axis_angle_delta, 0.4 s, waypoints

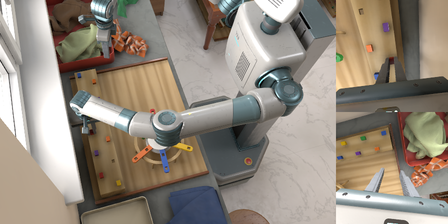R 612 -275 223, 0 0 -100, -36 -93 0, 52. L 761 30 89, 0 0 -100, 100 0 0, 15. Base. Camera 717 677 1465, -20 -42 -89, -95 29 7

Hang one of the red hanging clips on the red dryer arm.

right position: 0.0 0.0 0.0; rotation: -1.00 0.01 0.05 0.1
left position: -0.1 0.0 4.3; rotation: 0.12 -0.96 0.25 0.2; gripper: 0.0
base: 0.0 0.0 0.0
